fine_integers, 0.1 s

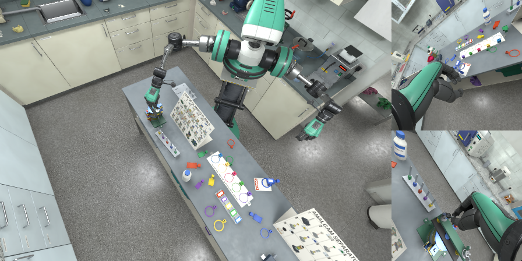R 495 -502 225, 5 -1 -100, 98 -18 5, 0, tips 16 36 125, 17 51 125, 6 45 65, -10 42 57, -22 41 52. L 468 401 322, 0 0 -100, -92 39 0, 18, tips 15 -31 124, 23 -64 125, 6 -63 125, -10 -40 66, -22 -39 59. Base. Camera 1100 -163 1214, -46 -3 -88, -27 96 10
49473,-50237,22475,23813,19843,463,0,1565,3648,12452,1749,5051,12530,635,4456,6471,-1015,4192,5736,-2170,4104,5234,46751,40135,32150,-17371,26157,18,1787,1507,-3064,12413,2330,-6369,12548,636,-6334,12517,-972,-4021,6609,-2154,-3891,5930,0,0,0

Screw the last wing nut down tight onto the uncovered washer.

49463,-50253,21935,23802,19834,475,0,1732,4596,12157,1777,4837,12418,636,4412,6500,-1057,4137,5786,-2135,4104,5231,46746,40127,32145,-17371,26158,16,1791,1507,-2994,12415,2367,-6398,12549,636,-6327,12520,-975,-4029,6589,-2106,-3922,5937,-2,-4,0
